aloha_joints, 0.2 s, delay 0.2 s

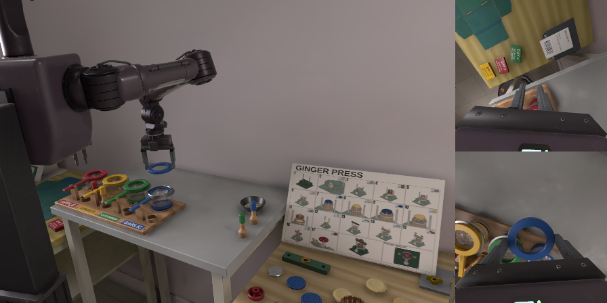R joints 95 39 -113 107 -70 -2 149, 441 -159 132, 0 0 -100, 14 -99 0, 96. L joints 98 42 -123 92 -63 5 2, 502 245 111, -1 0 -100, 68 -74 0, 24. Torso joints 917. Base. Camera -748 -776 636, 91 26 -33, 25 -97 -7
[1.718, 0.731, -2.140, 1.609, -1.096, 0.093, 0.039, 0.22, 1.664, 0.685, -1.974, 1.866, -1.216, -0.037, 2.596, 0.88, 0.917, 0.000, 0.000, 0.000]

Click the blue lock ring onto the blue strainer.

[1.718, 0.730, -2.140, 1.605, -1.097, 0.095, 0.037, 0.22, 1.672, 0.884, -2.028, 2.170, -1.223, -0.158, 2.375, 0.76, 0.917, 0.000, 0.000, 0.000]
